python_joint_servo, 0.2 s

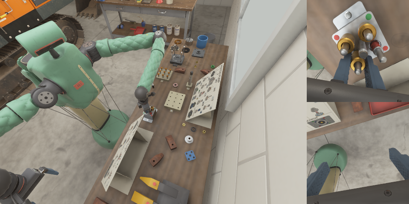R joints 27 103 -7 119 -70 101 -152, 505 -580 360, 0 0 -100, 0 -100 0, 110. L joints 94 35 -99 119 89 -83 132, 629 36 96, 1 0 -100, 74 -67 0, 25. Torso joints 651. Base. Camera 968 -386 984, -30 48 -83, 90 42 -8
right.servo_j([0.468, 1.795, -0.125, 2.083, -1.219, 1.767, -2.660])
right.gripper.move(0.110)
left.servo_j([1.643, 0.619, -1.721, 2.084, 1.556, -1.448, 2.302])
left.gripper.move(0.025)
torso.move(0.651)
base.move(0.000, 0.000, 0.000)

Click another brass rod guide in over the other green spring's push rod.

right.servo_j([0.462, 1.795, -0.118, 2.081, -1.218, 1.769, -2.661])
left.servo_j([1.628, 0.615, -1.731, 2.083, 1.538, -1.437, 2.308])
left.gripper.move(0.000)
torso.move(0.650)
